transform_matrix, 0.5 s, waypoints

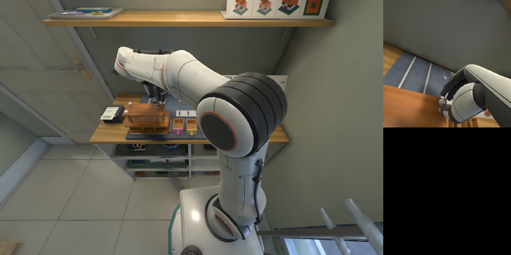R 607 258 205, 0 0 -100, 90 -45 0, 20, tips 21 46 177, 34 87 178, 9 87 178, -14 57 93, -30 56 84. Base. Camera 18 148 655, 64 -8 -77, -12 -99 0
matrix: 0.445 0.895 -0.004 0.607 0.895 -0.445 0.001 0.258 -0.001 -0.004 -1.000 0.205; gripper: 0.020; thumb: 0.021 0.046 0.177; index: 0.034 0.087 0.178; middle: 0.009 0.087 0.178; ring: -0.014 0.057 0.093; little: -0.030 0.056 0.084
base: 0.000 0.000 0.000

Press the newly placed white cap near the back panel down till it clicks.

matrix: 0.440 0.898 0.002 0.607 0.898 -0.440 -0.001 0.258 0.000 0.002 -1.000 0.205; gripper: 0.000; thumb: 0.021 0.056 0.177; index: 0.034 0.076 0.178; middle: 0.009 0.076 0.178; little: -0.030 0.055 0.085
